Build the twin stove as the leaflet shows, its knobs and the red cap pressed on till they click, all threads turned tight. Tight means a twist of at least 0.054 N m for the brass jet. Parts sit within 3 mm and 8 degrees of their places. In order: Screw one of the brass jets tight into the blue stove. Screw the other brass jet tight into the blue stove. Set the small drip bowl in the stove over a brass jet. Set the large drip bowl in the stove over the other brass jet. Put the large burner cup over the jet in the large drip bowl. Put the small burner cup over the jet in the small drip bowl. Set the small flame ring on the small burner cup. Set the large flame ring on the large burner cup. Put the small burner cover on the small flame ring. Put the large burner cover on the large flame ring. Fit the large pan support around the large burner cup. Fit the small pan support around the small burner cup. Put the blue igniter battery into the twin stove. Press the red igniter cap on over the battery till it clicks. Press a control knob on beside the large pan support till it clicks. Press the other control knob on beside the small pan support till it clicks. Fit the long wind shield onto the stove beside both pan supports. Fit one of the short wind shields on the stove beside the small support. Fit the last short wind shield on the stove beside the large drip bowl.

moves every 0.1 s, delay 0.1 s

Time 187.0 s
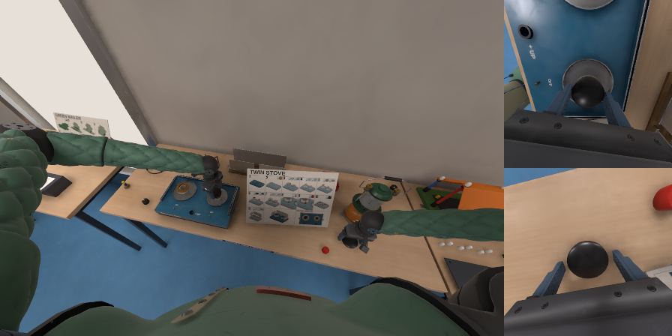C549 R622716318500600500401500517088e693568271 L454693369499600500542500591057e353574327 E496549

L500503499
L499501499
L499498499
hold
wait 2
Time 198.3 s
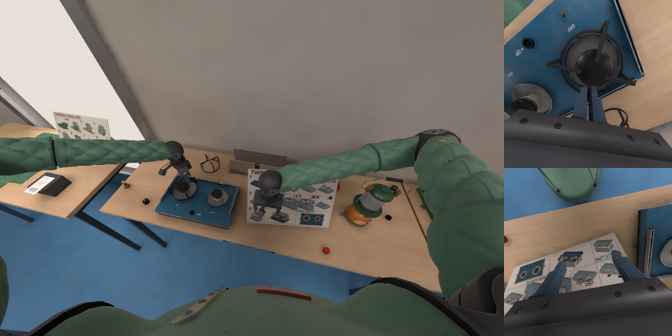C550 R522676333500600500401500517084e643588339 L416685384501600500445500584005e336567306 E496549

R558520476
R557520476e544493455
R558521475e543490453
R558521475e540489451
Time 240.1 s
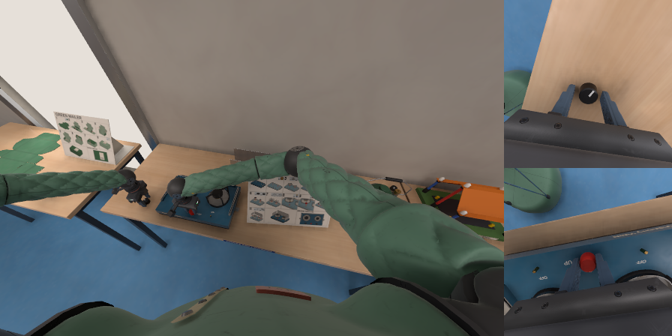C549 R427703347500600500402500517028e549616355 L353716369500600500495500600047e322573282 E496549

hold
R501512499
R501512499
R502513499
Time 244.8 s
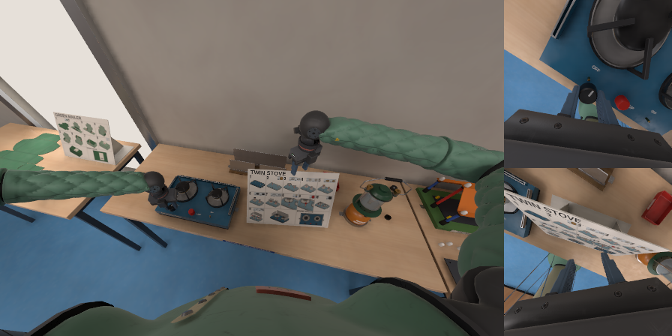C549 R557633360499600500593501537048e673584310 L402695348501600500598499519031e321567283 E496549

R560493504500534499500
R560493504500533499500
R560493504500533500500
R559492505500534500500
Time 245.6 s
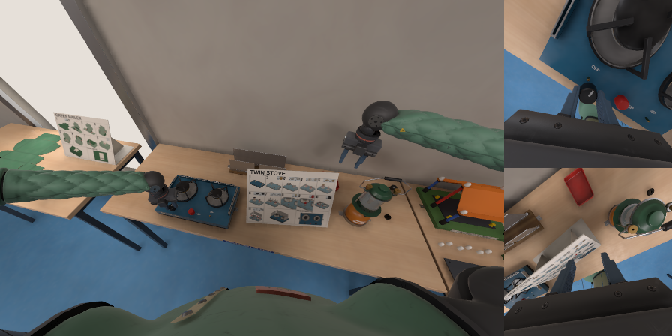C549 R603628365500600500586500448048e692568277 L402695349500600500598500519031e320567284 E496549

R559495507500534500500
R558499508500534500500
R559507508500533499500
R560514509500534499500
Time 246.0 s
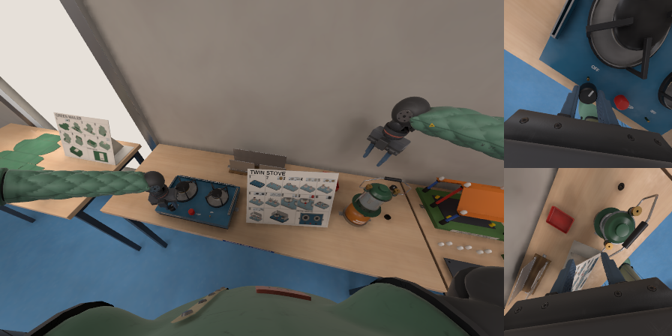C549 R631628369499600499546500411048e696559262 L402695349500600500598500519031e320567284 E496549

R558521510501534499500
R556527511501533499500
R553534511500531499500
R552539511500530499500
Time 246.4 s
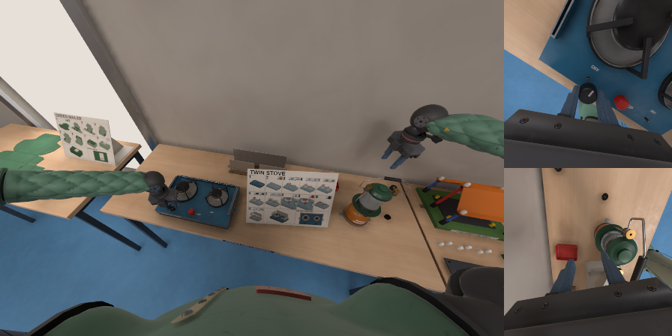C549 R655640374500600499499499400048e697557258 L402695349500600500598500519031e320567284 E496549

R547541511501528499500
R546544511501528499500
R544545511500527500500
R545545512500527500500e495518523
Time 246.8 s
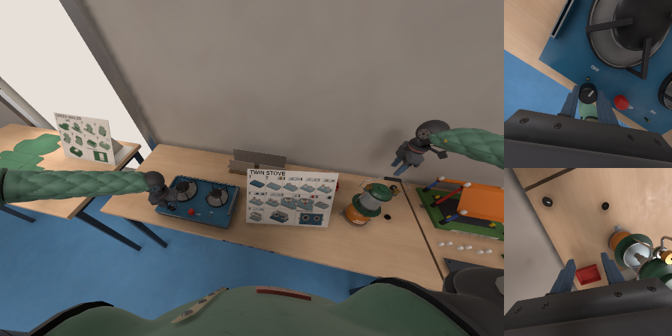C549 R672656379500600500464500407048e696560260 L402695349500600500598500519031e320567284 E496549

R545546513500527499500e493521525
R545545515501527499500
R544548514501527499500
R543546515501526499500
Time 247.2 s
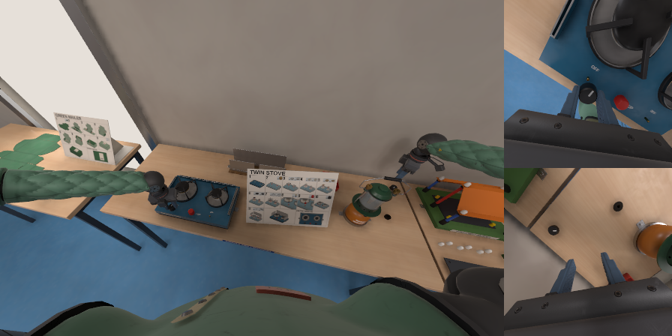C549 R693677386500600500428499430048e693570269 L402694349500600500598500519031e320567284 E496549

R543548516500527499500
R541546516500526499500
R537544515500524499500
R531540513501520499500
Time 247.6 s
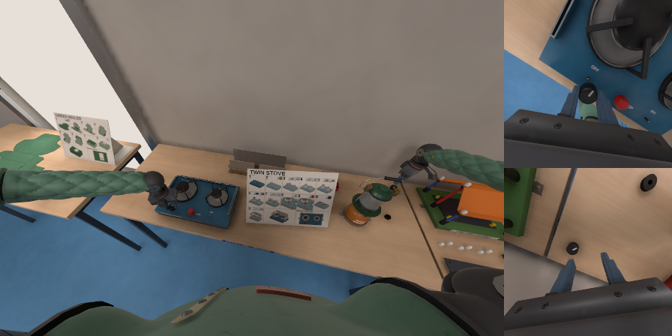C549 R709695392500600499409499458048e689580279 L402694349500600500598500519031e320567284 E496549

R520531509501513499500
R509520504501507499500
R502509501
hold
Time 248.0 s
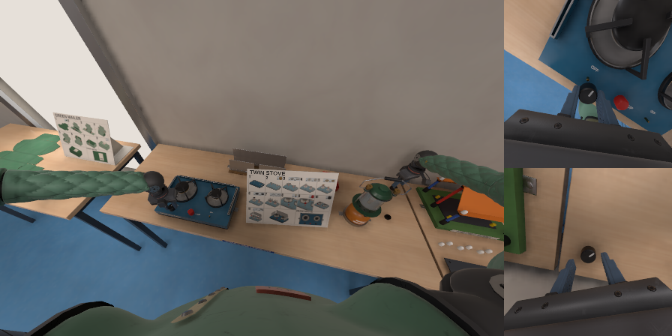C549 R717707395500600500403500474048e682591288 L402694348500600500598500519031e320567283 E496549

R498498499500500500500
hold
hold
hold
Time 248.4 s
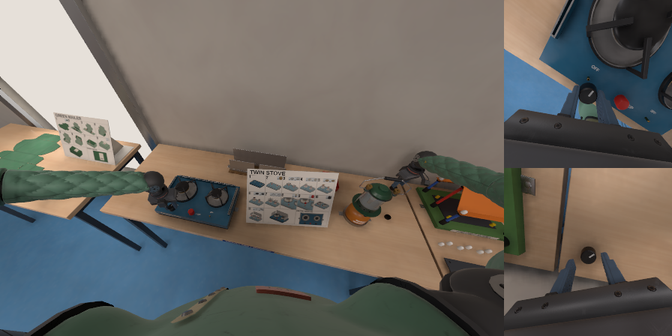C549 R717708395500600500403500474048e682591289 L402694349500600500598500519031e320567283 E496549

hold
R498497499 L498499499
hold
R498497499
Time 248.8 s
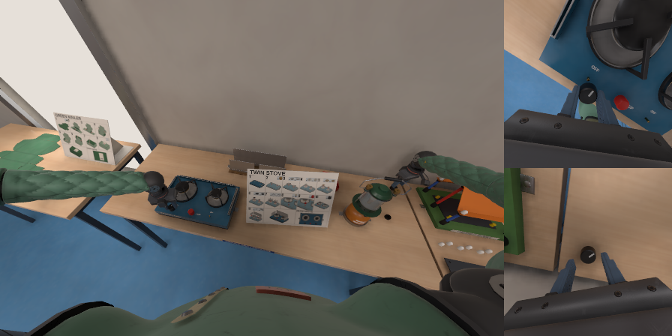C549 R717708395500600500403500474048e682591289 L401694348500600500598500519031e320567283 E496549

hold
hold
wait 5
R499502499
R499507500
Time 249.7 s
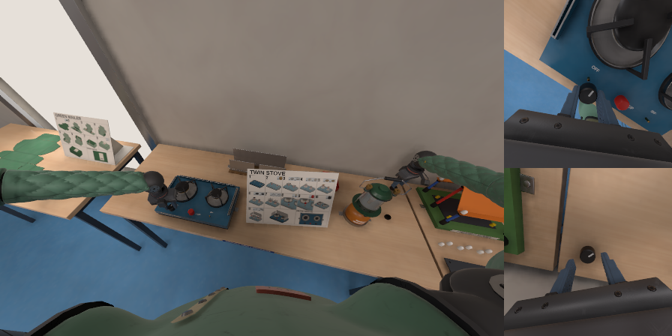C549 R716708395500600500403500474048e682592289 L401694349500600500598500519031e320567283 E496549

R499513500
R500516500
R500513499500501500500
R499508499
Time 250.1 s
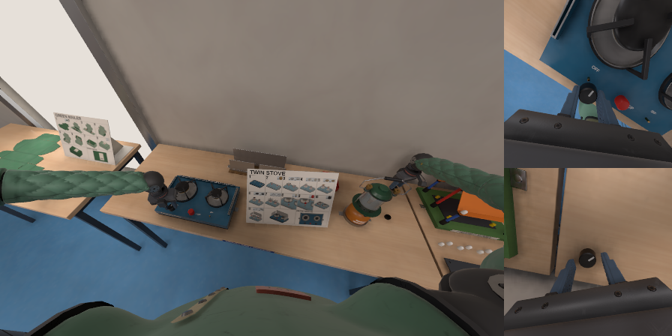C549 R717713396500600500403500474048e680595291 L401694349500600500598500519031e320567283 E496549

L499499499
hold
hold
R499498499
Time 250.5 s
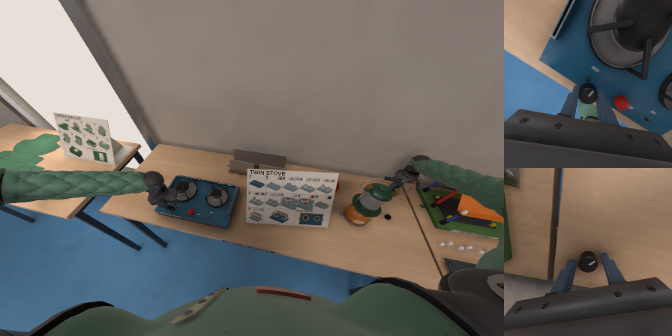C549 R717716395500600500403500475048e678597292 L401694349500600500598500519031e320567283 E496549

hold
L499501500
L499503502
L498504502
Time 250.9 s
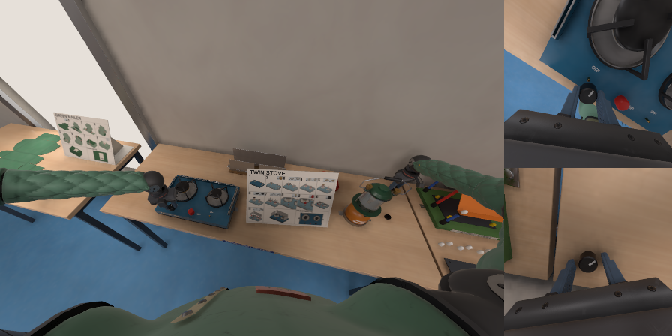C549 R717716396500600499403500475048e678597292 L401695349500600500598500519031e320567283 E496549

L498503502
L498503502
L499503502
L498503502
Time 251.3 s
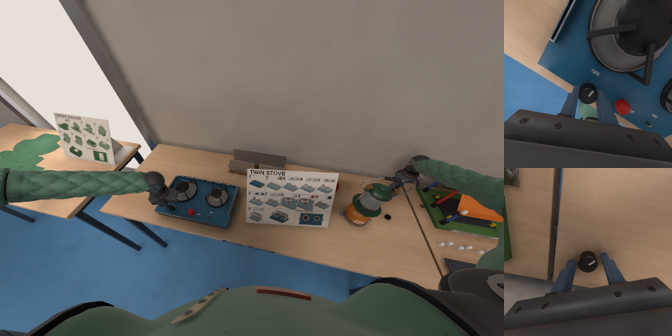C549 R717716396500600500403500475048e678597292 L401697350500600500598500519031e321568285 E496549

L498503502500501500500
L498503502
L498504501
L498504500
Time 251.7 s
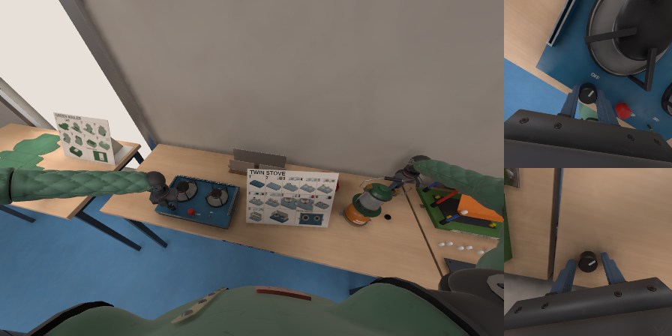C549 R717716396500600499403500475048e678597292 L401698351500600500598500519031e321569286 E496549

L499505499
L500505499
L499505499
L499505499
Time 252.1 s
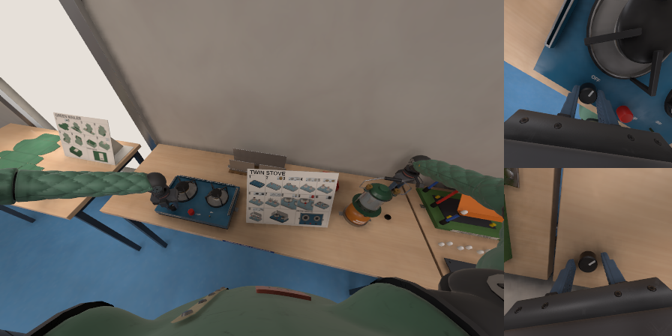C549 R717716396500600500403500475048e678597292 L400701352500600500598500519031e322570286 E496549

L499505499
L499505499
L499504499
L499507499
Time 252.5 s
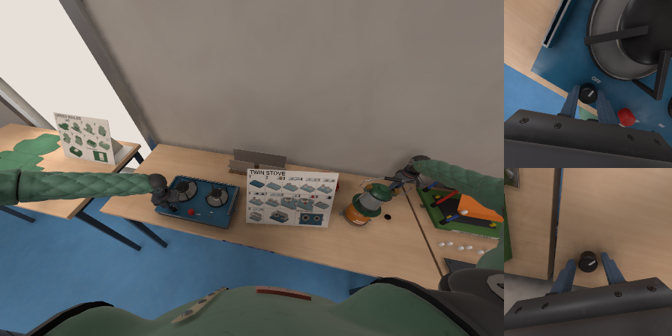C549 R717716396500600500403500475048e678597292 L400702352500600500598500519031e322571287 E496549

L499509499
L499512499
L499514499e507506511
L499516499e507507511
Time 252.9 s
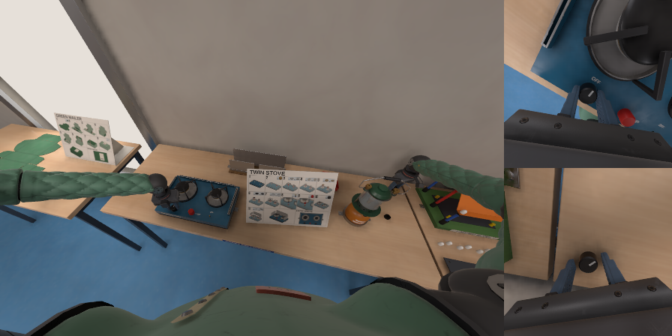C549 R716716396500600500403500475048e678597293 L400703353500600500598500519031e322571288 E496549

L499500499e502503503
hold
hold
hold
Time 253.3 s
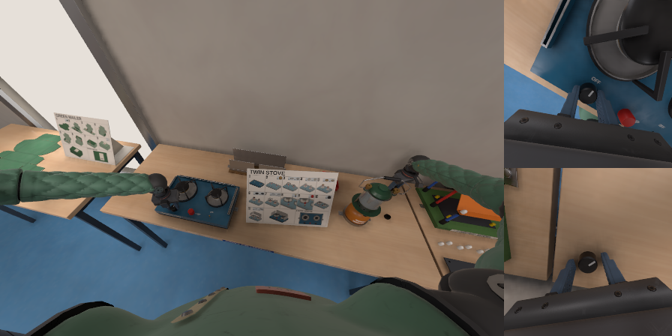C549 R716716396500600499403500475048e678597293 L400702352500600500598500519031e322571287 E496549

hold
hold
L499499499
L499498499
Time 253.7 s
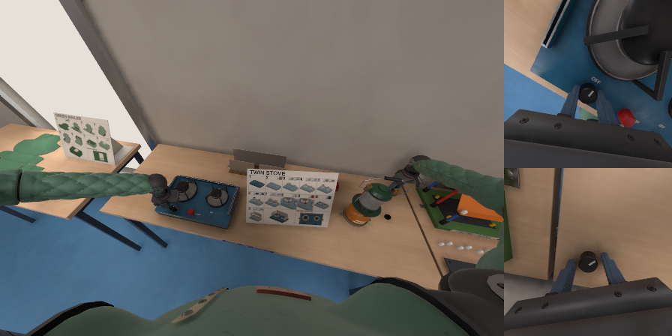C549 R717716396500600500403500475048e678597292 L400703352500600500598500519031e322571287 E496549

hold
hold
hold
R499498498500500500460 L499498499501500500514
R499498498500500500460
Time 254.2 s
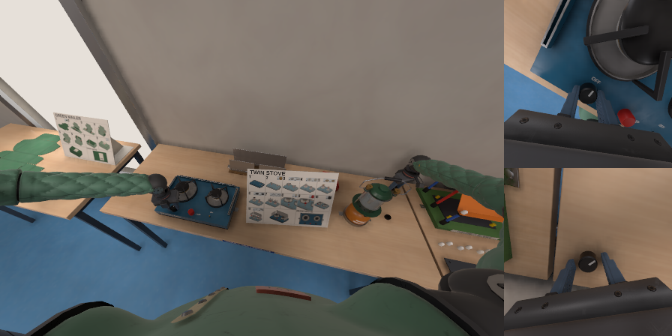C549 R717716395500600499403500475048e678597292 L400703352500600500598500519031e322571287 E496549

R499498499500500500460
R499498499500500500467
hold
hold
R498494499 L499498499
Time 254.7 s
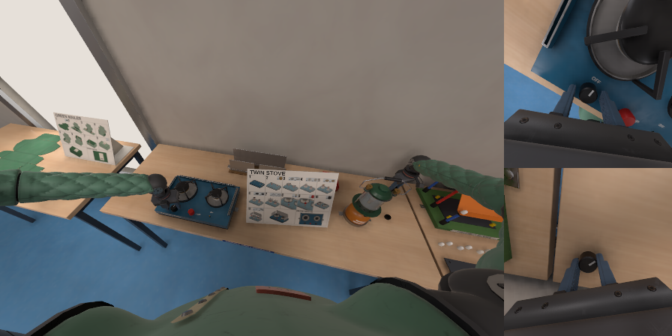C549 R717716395500600499403499475031e678597292 L400702352500600500598500519045e322571287 E496549

R496486498500499500500 L500495499
R487475496500495500500 L500486499
R473465493500489500500 L501475500500499500500
R461458491500484500500 L506464504500497500500
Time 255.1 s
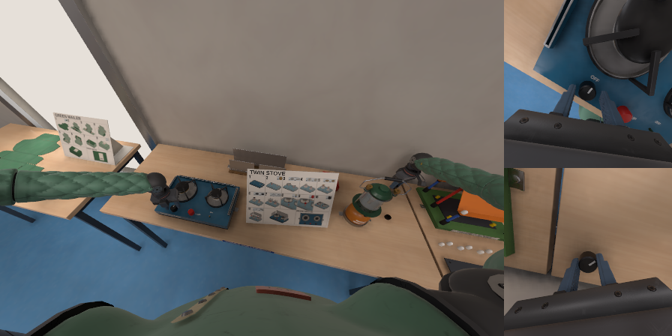C549 R711708394500600499405500468031e683590286 L401697352500600500598500519045e321569284 E496549

R453453490500481501500 L515454510500494500500
R449453489499479501500 L526454520500491500500e511485524
R447454490499478501500 L538462529499489500500
R448456490500478501500 L545474536499487500500
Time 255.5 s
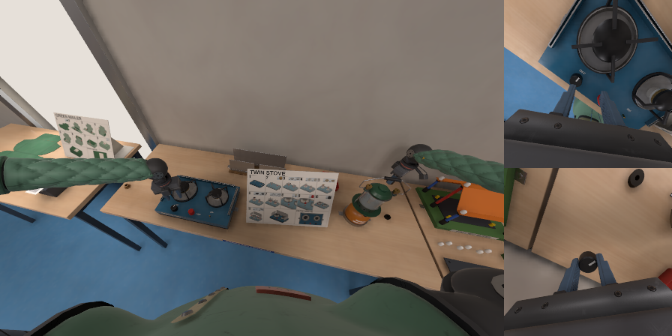C549 R692689391500600499418500442031e690578278 L411680360500600500595500530045e324563292 E496549

R446454490500478501500 L551482540500485500500
R445454489500478500500 L551488539500484500500e539506554
R444453488499477500500 L552491538500484500500e541504553
R445453488500477501500 L551492538501485499500e544504551
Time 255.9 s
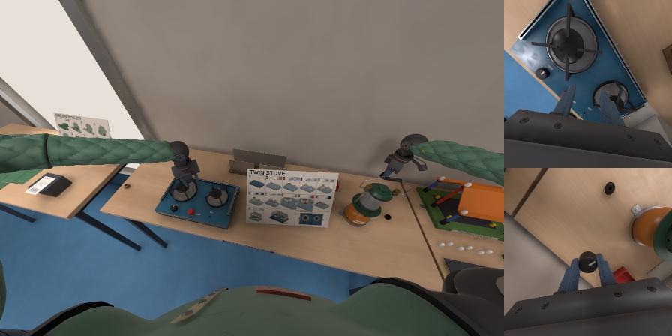C549 R670672386501600499440500420031e693570269 L431675376500600500586501550045e337564311 E496549

R444454487500477501500 L553493539501484499500
R445456488500478501500 L551493539501484500500
R443458488499477500500 L551494539500484500500
R441460489499476500500 L552495540500485500500e553510541
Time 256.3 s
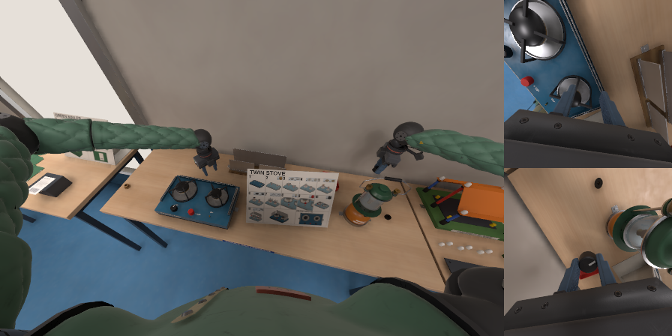C549 R647654381501600500469500405031e694565267 L453672393500600500573500569045e355567330 E496549

R440463488499476500500 L551496539500485500500e554508538
R438466487500475501500 L551495539501485500500e557509536
R438470487500474501500 L550495538501484500500e557510532
R435474486500473501500 L551495539501484499500e560511530
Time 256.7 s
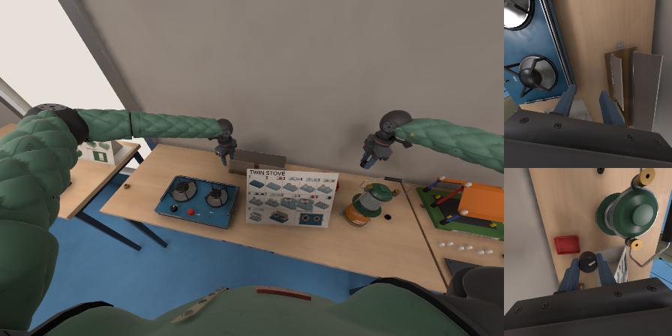C549 R622641375501600500505499400031e692566271 L475671410500600500555500583045e376569343 E496549

R435481486500473500500e488514534 L550498538501485499500e562513527
R431487485500472500500e485517539 L552499540501484500500e568515525
R431494486500472500500e482520543 L551502539500484500500e571517522
R431497486499472501500 L549506537501485500500e571518518
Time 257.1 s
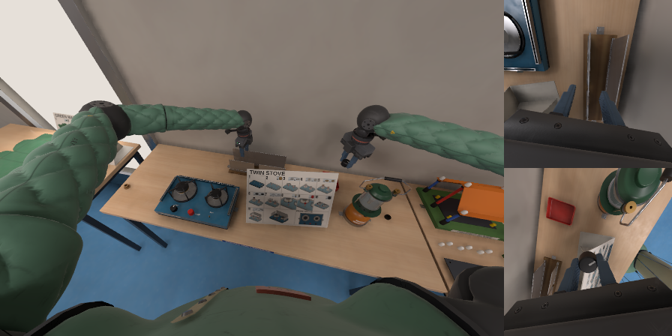C549 R595636370501600500543499410031e687572284 L496671427500600499535501594045e401573353 E496549

R432498486499472501500 L544509534501487500500e569520513
R432498485500473501500 L533511525501490500500e559520508
R430498484501472500500 L518514514501494500500e542519503
R429498484500472500500 L505511505
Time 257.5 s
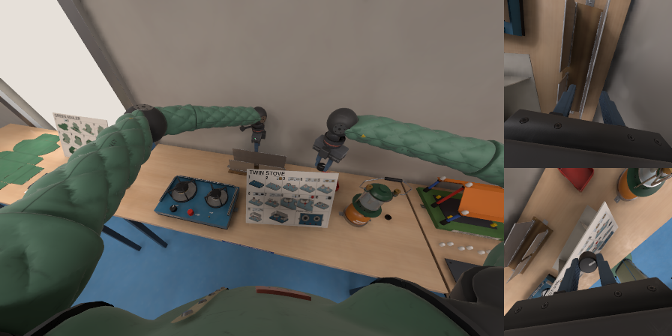C550 R570635364500600500571499430031e679578297 L510676437500600499521501598045e417578356 E496549

R430500485500472500500 L498505500
R431503485500472500500 L498500499
R432507485500472501500
R435514486500473501500e451522544
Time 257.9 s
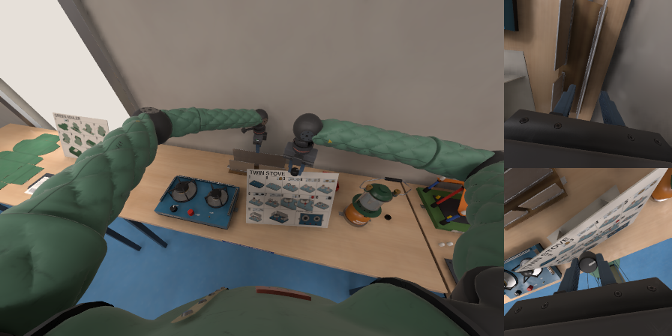C550 R539637358501600500595499469031e659590323 L511678438500600500521500598045e422580357 E496549

R438521486500474501500e450522539
R437526486500474500500e447524537
R439529486500475500500e446525532 L499498498
R439530487500476501500e447524528
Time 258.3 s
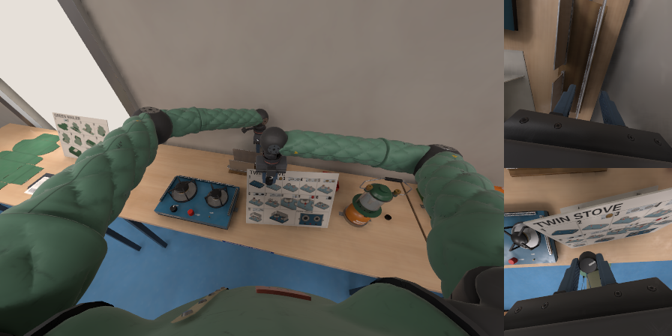C550 R517646353501600500600499502031e643597335 L511678438500600500521500598045e422580356 E496549

R440530487500476501500e447523524
R440531486501475500500e444521522
R441533486501476500500e444520519
R442535487500477501500e445519516
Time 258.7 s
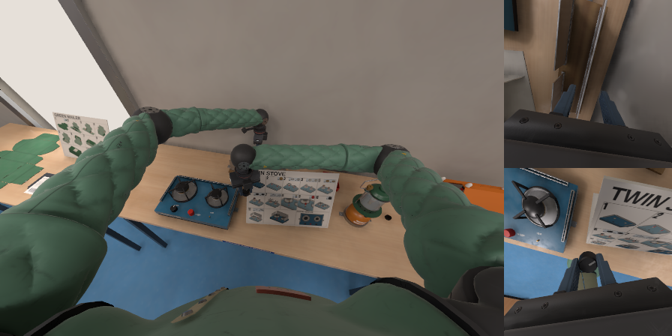C550 R490662347501600500592499540031e614608347 L512678438500600500521500598045e423580356 E496549

R444537488500477501500
R445539487500477501500
R445540488501477501500
R449539489501479501500
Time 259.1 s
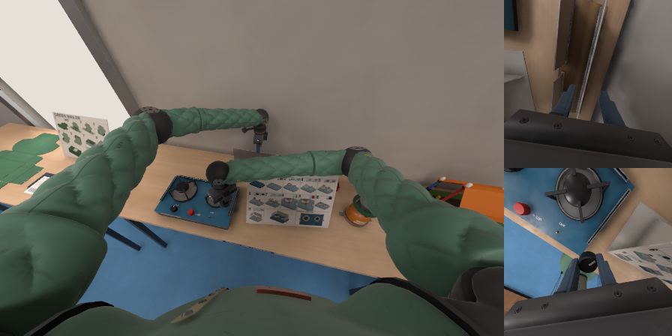C550 R470676342500600500576500565031e597614351 L512678438500600500521500598045e423580356 E496549

R454538490500481500500
R465533491500486500500
R479525495500492501500
R492514498501497501500 L501498499500499500500
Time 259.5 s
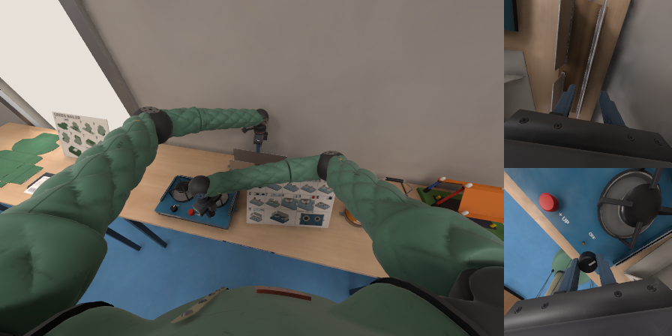C550 R453692339500600500558500582031e576621351 L512678438500600500521500598045e424580356 E496549

R499505499
R501500499500500500500
hold
hold
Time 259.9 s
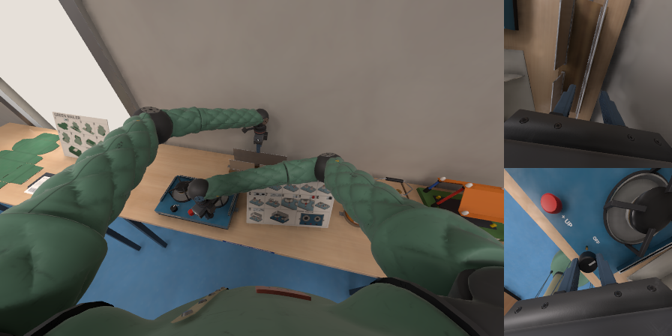C550 R452694339500600500557500582031e575622351 L512678438500600500520500598045e423580356 E496549

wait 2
R501499498 L500498498
hold
L500497498
hold
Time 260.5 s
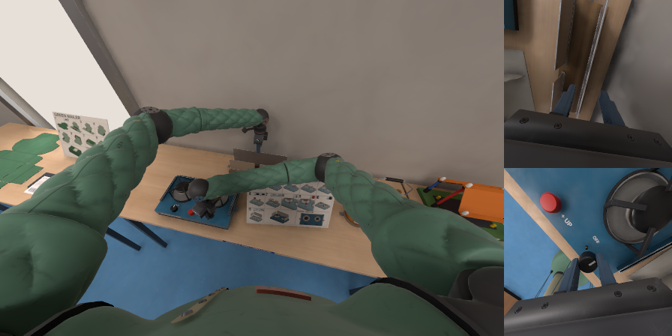C550 R452694338500600500557500582031e576622351 L512678438500600500520500598045e424580356 E496549

hold
hold
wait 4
L501502498500500500481
L502507497
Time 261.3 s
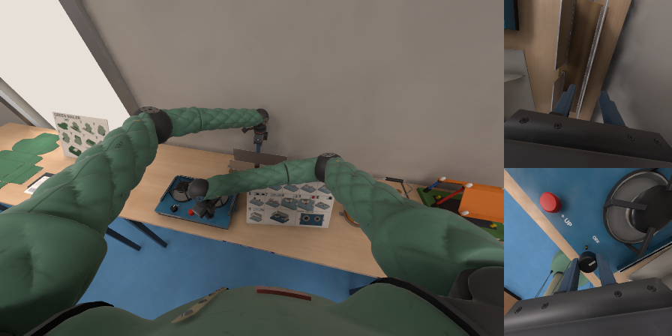C550 R452694339500600500557500582031e576622351 L512678438500600500520500598045e423580356 E496549

L502514497
L502518497
L501519498
L501517498e517516498
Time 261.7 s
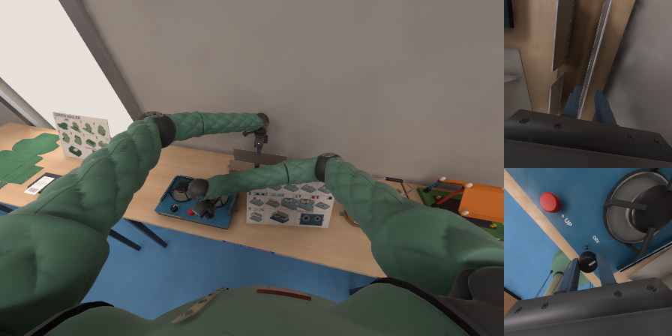C550 R452694339500600500557500582031e576622351 L513685437500600500520500598026e426585356 E496549

L500511498e514512498
L500504499e513509499
L499500500
hold
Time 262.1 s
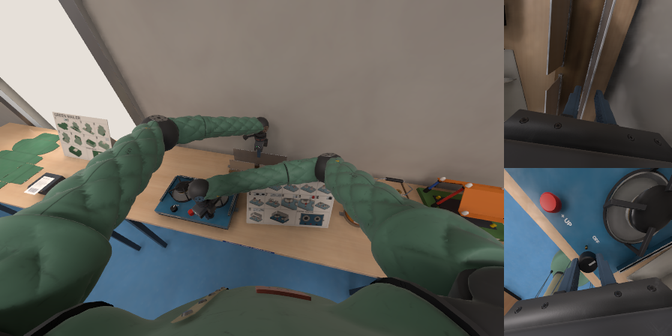C550 R452694338500600500557500582031e576622351 L513689437500600500520500598026e427586355 E496549

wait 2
R499500499
R498502500
R498504500
R497504501
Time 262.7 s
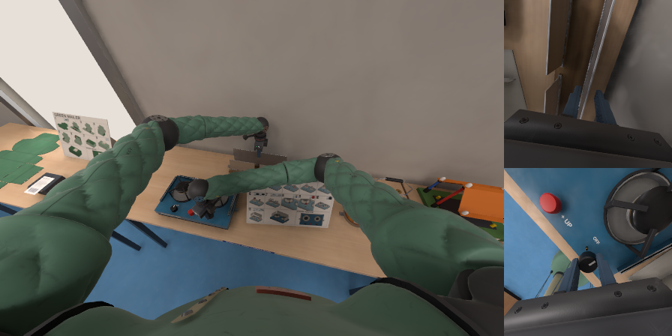C550 R452695339500600500557500582031e575622351 L513689437500600500520500598026e427586355 E496549

R497504501
R497503501501500500500
R498504500
R498504500
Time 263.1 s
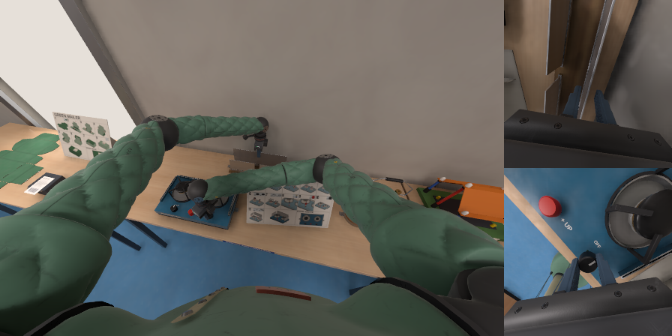C550 R450697339500600501557499582031e574623350 L513689437500600500520500598026e427586355 E496549

R498504501
R497503501
R498504500
R499504500
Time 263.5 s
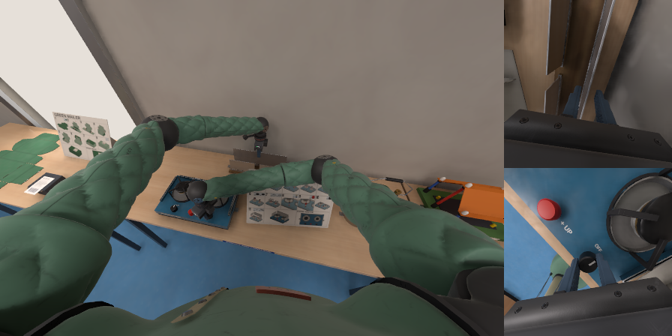C550 R449699340500600501557499582031e573624350 L513689437500600500520500598026e427586355 E496549

R500504500
R500504499
R500505499
R500505499
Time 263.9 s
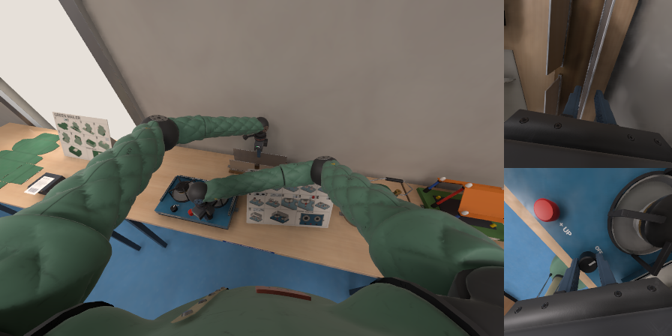C550 R449701340500600501557499582031e573625349 L513689437500600500520500598026e427586355 E496549

R500505499
R500504498
R500506498
R500509498
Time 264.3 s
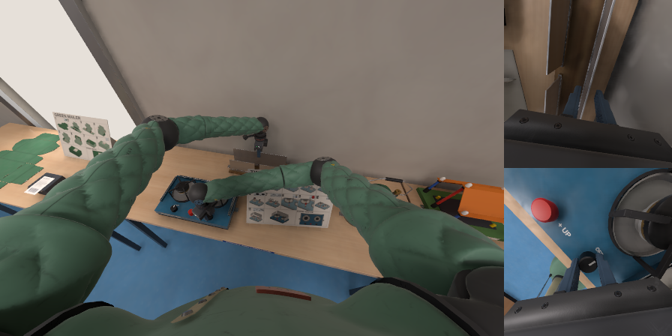C550 R449703341500600501557499582031e572625349 L513689437500600500520500598026e427586356 E496549

R500511498 L500499499
R500512498
R500515498
R499499500 L499499499
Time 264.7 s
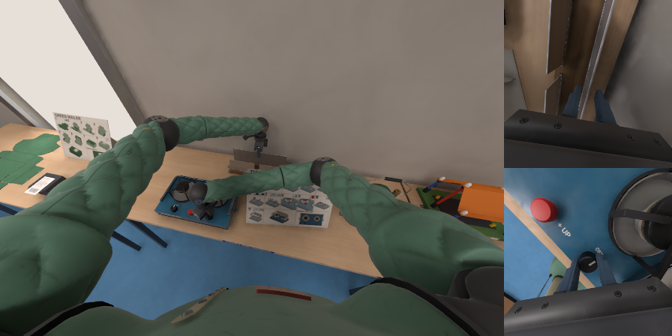C549 R449703341500600501557499582031e572626350 L513689438500600500520500598026e427587356 E496549

R500499499
hold
hold
hold
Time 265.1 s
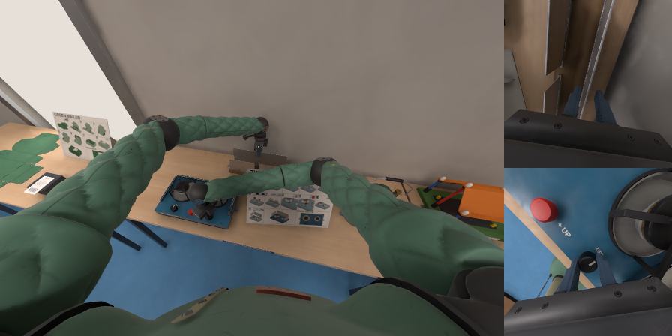C550 R449703340500600501557500582031e573625349 L513689437500600500520500598026e427587355 E496549

hold
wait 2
R500498498
hold
hold
